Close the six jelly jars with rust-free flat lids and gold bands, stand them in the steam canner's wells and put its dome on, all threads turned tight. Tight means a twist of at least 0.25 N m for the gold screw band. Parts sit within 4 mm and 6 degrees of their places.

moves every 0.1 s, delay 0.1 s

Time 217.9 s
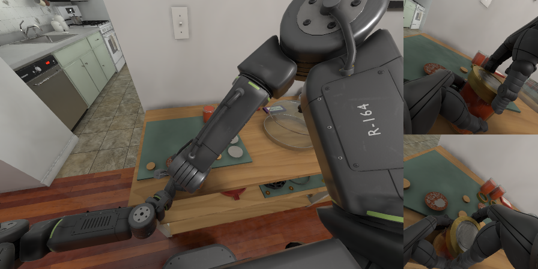C545 R494605311500600500511500599072t513498604i520582605m505582605r492534556l482533550e541509307 L493618311590529532533500406066t512499605i517419607m503422606r489422603l477422591e391594256 E489545

Rt500501500i500499500m500499500
Rt500514501i499492501m500494500r500500499l500500499
Rt501528500i499484501m500487499r500500497l500500498
Rt502538497i499480501m500481498
Rl500500498
Rt502537495i498479500m500481498r500500498l500500498
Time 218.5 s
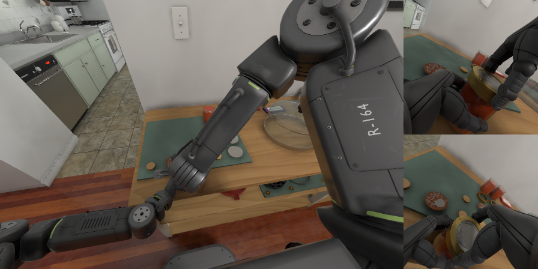C545 R494605311500600500511500599068t512501605i521581605m505581605r492534553l482533547e541509307 L493618311590529532533499406066t512499605i517419607m503422606r489422603l477422591e391594256 E489545

Ri498479500r500500498
R501500499500502500500r500500498l501501498
R501500499500511500500
R500500499500523500500t503536495r500500498l500501498e484503499
R500500499500539500500e471500493
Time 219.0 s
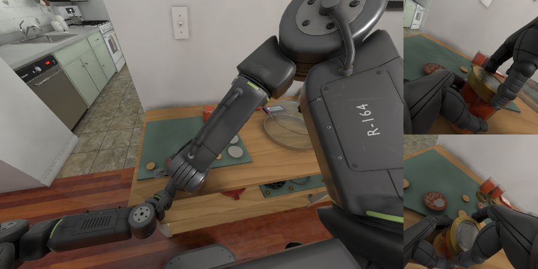C545 R494605311500600500518500598068t512501605i521581605m505581605r492534551l483534545e539509307 L493618311590529532533499406066t512499605i517419607m503422606r489422603l477422591e391594256 E489545

R500500499500553500500
R500500499500561500500r500501498l500501498
R500500499500563500500e474510498
R500500499500554500500e472498487
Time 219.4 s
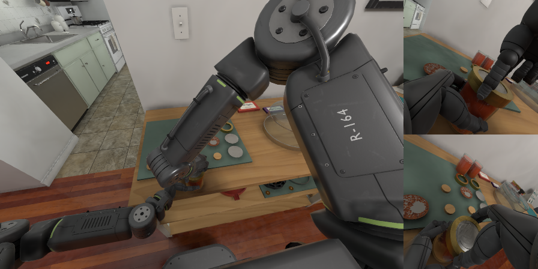C545 R494606311500600500572500570068t512500605i521580605m506580605r492534549l482535543e530512306 L493618312590529532533499406066t512499605i517419607m503422606r489422603l477422591e392594256 E489545

R500500499500542500500e470488478
R500500499500526500500t511537496m498480498r499501499e478489481
R501499499500499500500t517536496m496479498e501501501 L501499499500500500500t503466496r499505501
Rt520536496i494480500e509506509
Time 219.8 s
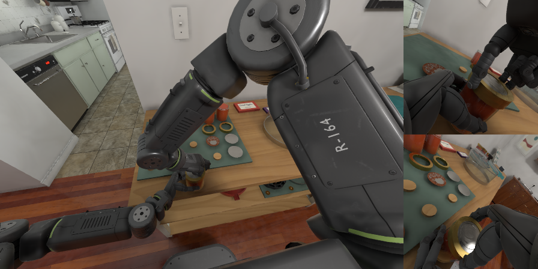C545 R494606311500600500595499532066t502502603i524580605m508582605r492535547l482535543e522509300 L493618311591529530532499405065t510499605i518419607m504422606r489422603l477422591e391593256 E489545

L502499500t505466496m500512499
Rt517537496 Lr499503500
hold
Rt516537495m498480498 Lt505470497i500508501m500511499r500503500
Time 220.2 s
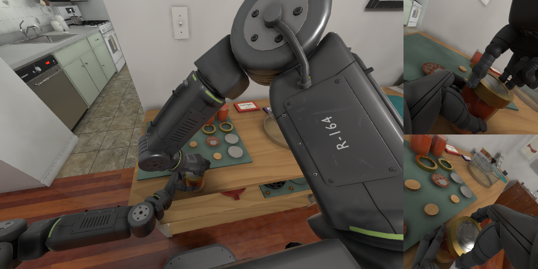C545 R494606311500600500591500542067t509501604i521580605m506581605r491536547l482535542e525509302 L493618311591529529531499405065t511498605i518419607m503422606r488422604l477422591e391593256 E489545

Lt502486501i500504501m500505500r500502500
Lt500501500i500501500m500500499r501500500
Rt516537495i496479500 Lt500501500i500499500m500499500r500499500l500499500
L502500499t500501500m500498500r500498500l500498499
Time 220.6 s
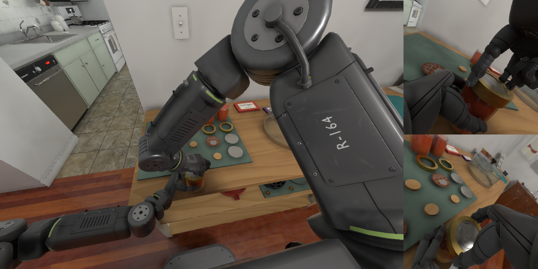C545 R494606311500600500591500541067t518500605i519580605m503579606r491536547l482535542e525510302 L493618311591529530531499405069t510501605i518418606m503421606r489421603l477422590e391593256 E489545

Rt505538495i498480500m501484498 Lt500501500m500498500r500497500l500497499
Rt500539495 Lt500503500m500496500r500496501l500496498
Rt497539495i500481500 Lt501509499i500499500m500491500r500493500l500491496
Rt496538495 Lt502508499i500497499r501493499l499491495
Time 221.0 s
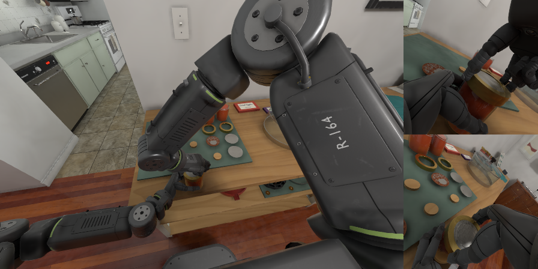C545 R494606311500600500591500540067t521499605i517580605m503578606r491536547l482535542e525510303 L493618312591529530532499405074t510503605i518415606m503418606r488417604l477419589e391593256 E489545

R501500500 Lt502506499i500496499r501495498l499494497
Rt498538495 Li500495498m500498499r501497499l499496498
Lr500498499
Rt498538495i500480500m502484498 Li500499500
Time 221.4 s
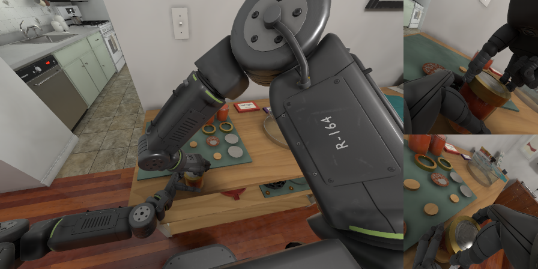C545 R494606311500600500592500540067t517500605i518580605m503579605r491536547l482535542e525510303 L493618311591529531532499405081t512510603i518411604m503411606r489411602l476412586e391594256 E489545

R501497500500499500500 L498498499
R501494499500498500500t497538495i500480500e506501503 L495496498
R501490499500493500500e510500504 L488492495
R501487499501487500500e513497503 L482488492
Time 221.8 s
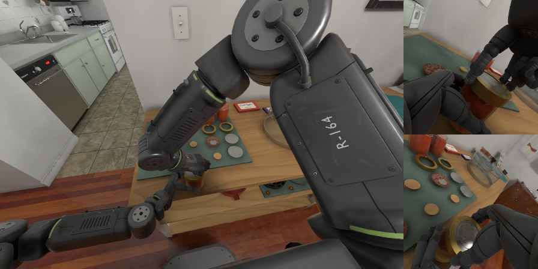C545 R494605311500600500591500542067t514500605i520580605m504580605r491536547l482535542e526510303 L492618311591529531532499405081t512510603i518411604m503411605r489410602l476412585e390592255 E489545

R501485499501477500500e516494502 L478485491
R501484499501469500500 L478482491
R501486499500462500500e517483493 L482483493
R501488499500458500500e515478486 L488486495
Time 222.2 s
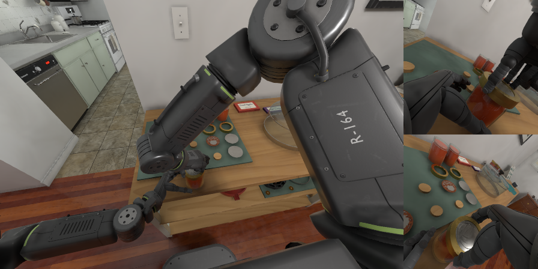C545 R494600311500600500576500565067t512500605i520580605m505580605r491536547l482535542e532506303 L485612308591529531532499405081t512510603i518411604m503411605r489410602l476412585e384586249 E489545

R501490499500456500500e518479487 L494491497
R502491499500455500500e526486494
R502491499500455500500e535493501
R502491499500456500500e542500507
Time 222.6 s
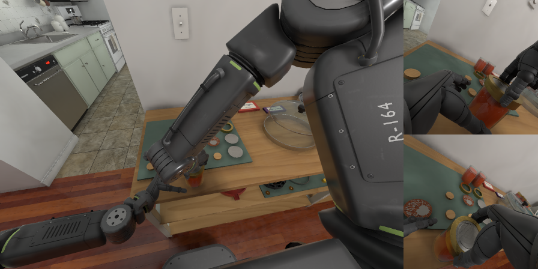C545 R494598311500600500532500595067t512500605i520580605m505580605r491536547l482535542e540501300 L482610307591529531532499405081t512510603i518411604m503411605r489410602l476412585e382584247 E489545

R501491499500459500500e547508512
R501491499500463501500
R501492499500471501500
R501494499500480501500
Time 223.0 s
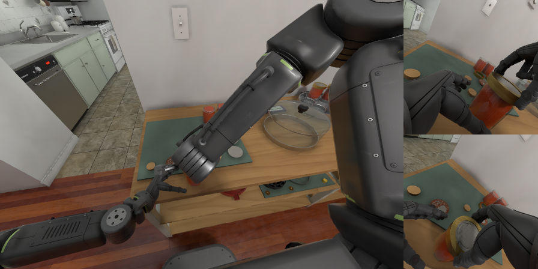C545 R494595311500600500484500599067t512500605i520580605m505580605r491536547l482535542e555503303 L482610307591529531532499405081t512510603i518411604m503411605r489410602l476412585e382584247 E489545

R501495498501489500500
R500497499501495500500
R501498499
hold
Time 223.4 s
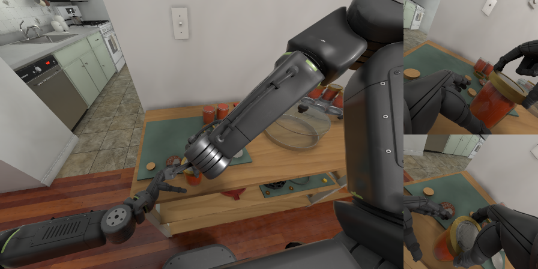C545 R494594311500600501470499595067t512500605i520580605m505580605r491536547l482535542e558503303 L482610307591529531532499405081t512510603i518411604m503411605r489410602l476412585e382584247 E489545

hold
hold
Rt503537495m501482498
L501499499
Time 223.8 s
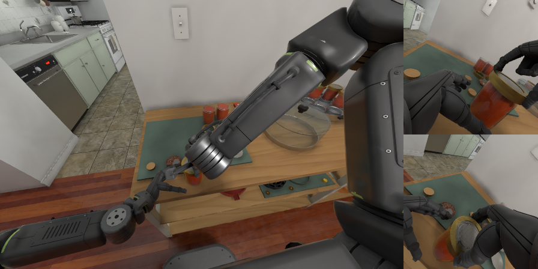C545 R494595311500600501470499595067t512500605i520580605m505580605r491536547l482535542e558503303 L482610307591529531532499405081t512510603i518411604m503411605r489410602l476412585e382584247 E489545

L502499500
hold
hold
hold
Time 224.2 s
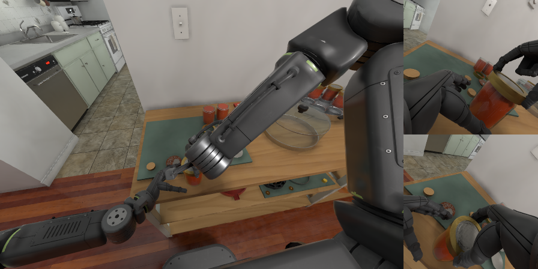C545 R494595311500600501470499596067t512500605i520580605m506580605r491536547l482535542e558503303 L482610308591529531532499405081t512510603i518411604m503411605r489410602l476412585e382584248 E489545

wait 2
B500499500
B500498500
R501498499 B501497500
B501496500
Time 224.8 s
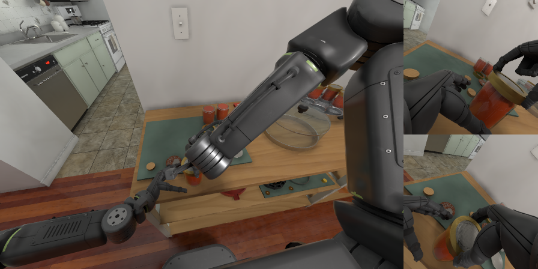C545 R494595311500600501470499596067t512500605i520580605m506580605r491536547l482535542e558503303 L482610308591529531532499405081t512510603i518411604m503411605r489410602l476412585e382584248 E489545

B501496500
B501495500
B501494500
B501493500
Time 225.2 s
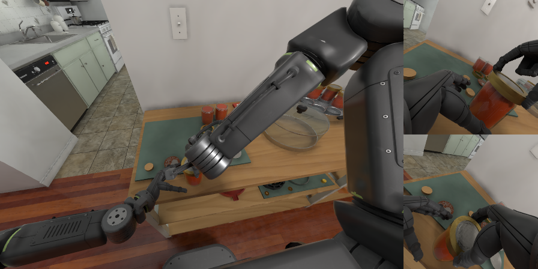C545 R494595311500600501470499596067t512500605i520580605m506580605r491536547l482535542e558503303 L482610308591529531532499405081t512510603i518411604m503411605r489410602l476412585e383584248 E489545

B501493500
Rt504537495 B501492500
B501492500
B502491500
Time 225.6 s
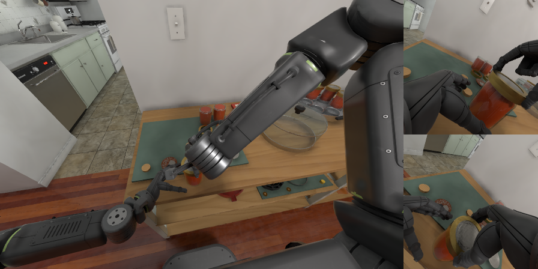C545 R494595311500600501470499596067t513500605i520580605m506580605r491536547l482535542e558503303 L482610308591529531532499405081t512510603i518411604m503411605r489410602l476412585e382584248 E489545

B502491500
B502490500
B502490500
B502490500
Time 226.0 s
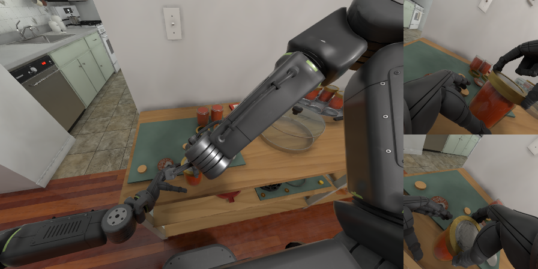C545 R494595311500600501470499596067t514500605i520580605m506580605r491536547l482535542e558503303 L482610308591529531532499405081t512510603i518411604m503411605r489410602l476412585e383584248 E489545

B502490500
Rt501537495 B502489500
B501489500
B501489500
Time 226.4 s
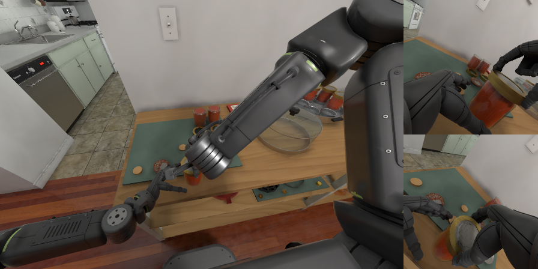C545 R494595311500600501470499596067t514500605i520580605m506580605r491536547l482535542e559503303 L482610308591529531532499405081t512510603i518411604m503411605r489410602l476412585e383584248 E489545

B502490500
B502490500
B502490500
B502490500
